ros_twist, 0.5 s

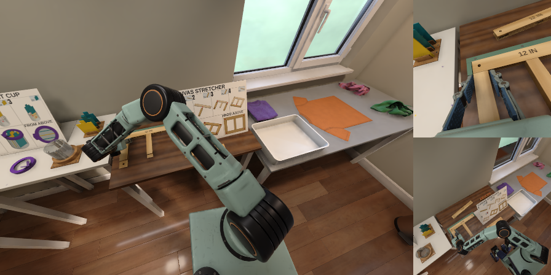R 544 506 27, 71 11 -69, 14 -99 0, 44. Base. Camera -5 123 643, 63 -10 -77, -16 -99 0

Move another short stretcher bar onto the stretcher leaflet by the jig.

twist: {linear: {x: -0.001, y: -0.001, z: 0.031}, angular: {x: 0.00, y: 0.00, z: -0.01}}
gripper: {position: 0.047}
cmd_vel: {linear: {x: 0.001, y: 0.000}, angular: {z: -0.002}}
